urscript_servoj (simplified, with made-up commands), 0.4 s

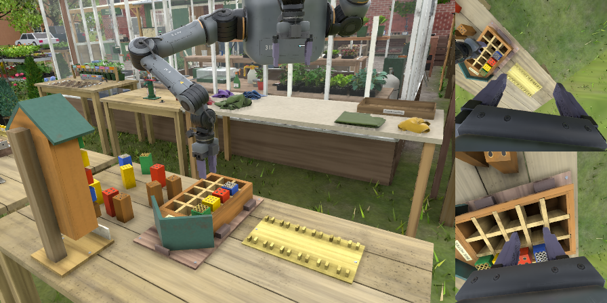R joints 60 68 -96 113 -61 -23 80, 332 -343 150, 1 0 -100, -77 64 0, 47. L joints 143 4 -110 117 -50 40 -152, 318 -40 527, 0 0 -100, 0 100 0, 94. Torso joints 735. Base. Camera 1383 -300 657, -93 3 -38, 5 100 -5
right: servoj([1.0481, 1.1783, -1.6792, 1.9736, -1.0722, -0.4038, 1.3911])
right: rq_move(127)
left: servoj([2.5021, 0.0749, -1.9124, 2.0444, -0.8670, 0.7035, -2.6457])
left: rq_move(0)
set_torso([0.735])
set_base([0.000, 0.000, 0.0000])

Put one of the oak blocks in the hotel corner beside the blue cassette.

right: servoj([0.9596, 1.4269, -1.6900, 1.9785, -0.9063, -0.3448, 1.2090])
left: servoj([2.5027, 0.0739, -1.9125, 2.0438, -0.8676, 0.7041, -2.6459])
